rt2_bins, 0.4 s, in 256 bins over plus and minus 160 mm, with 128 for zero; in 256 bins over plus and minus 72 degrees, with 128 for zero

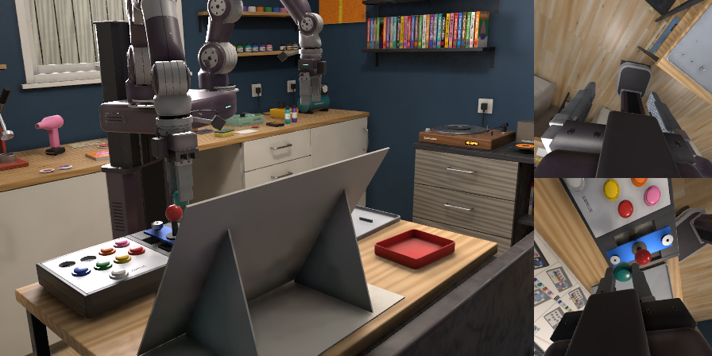R 335 -508 978, 2 0 -100, -83 56 -1, 32. L 379 190 1087, 0 0 -100, 0 -100 0, 94. Base. Camera 886 -1358 1263, -38 89 -25, 92 39 -3

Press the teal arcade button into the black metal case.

0 58 68 127 127 128 128 254 128 128 128 128 128 128 0 128 128 128
